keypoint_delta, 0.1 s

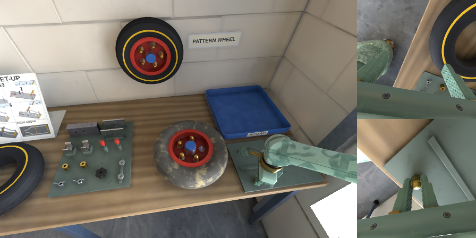R 301 643 282, 1 100 0, 32 0 95, 17. L -590 474 120, 0 100 -1, -32 1 95, 96. Base. Head -9 47. Camera 674, 0 73 68, 100 0 0

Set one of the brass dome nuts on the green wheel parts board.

R500501500495499486504499514 L500500500 B500500500 E499500
